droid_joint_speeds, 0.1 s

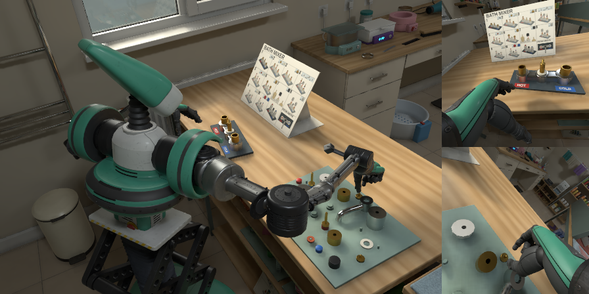R joints 92 111 -86 102 91 -46 3, 419 -591 62, 0 0 -100, 98 -20 0, 12, tips 15 28 125, 15 65 126, 6 44 74, -10 40 66, -22 39 60. L joints 27 54 -13 127 65 -67 36, 482 149 74, -6 -46 -89, -97 23 -5, 96, tips 15 12 123, 21 -106 124, 4 -106 125, -13 -107 122, -28 -104 102. Torso joints 171. Base. Camera -574 -740 927, 67 47 -58, 51 -85 -10

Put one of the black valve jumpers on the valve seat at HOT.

[-0.03, -0.02, -0.07, -0.01, -0.01, 0.11, 0.00, 0.88, 0.000, 0.000, 0.000, 0.000, 0.000, 0.000, 0.000, 0.000, 0.000, 0.000, 0.000, 0.000, 0.000, 0.000, 0.000, 0.00, 0.00, 0.00, 0.00, 0.00, 0.00, 0.00, 0.00, 0.000, 0.000, 0.000, 0.000, 0.000, 0.000, 0.000, 0.000, 0.000, 0.000, 0.000, 0.000, 0.000, 0.000, 0.000, 0.000, 0.000, 0.000, 0.00]
